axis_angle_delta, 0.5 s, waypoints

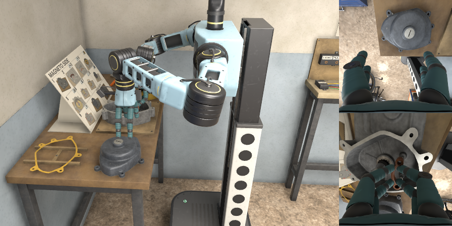R 374 -17 932, 20 3 -98, -97 -13 -20, 2, tips 18 -8 130, 19 10 130, -19 8 131, -19 -10 130. L 344 319 1018, 0 0 -100, 0 -100 0, 112, tips 19 66 131, 19 -66 131, -19 -66 131, -19 66 131. Base. Camera 157 1164 1520, 5 -88 -47, -100 -6 0

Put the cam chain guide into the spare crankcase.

right position: -0.5 0.0 -2.2; rotation: -0.04 0.04 1.00 3.6; gripper: 0.0; thumb: -0.1 1.2 -0.6; index: 0.1 -1.7 -0.9; middle: 0.1 -2.5 -1.5; ring: 0.1 2.4 -1.4
left position: 0.0 0.0 0.0; rotation: 0.79 0.61 0.04 0.1
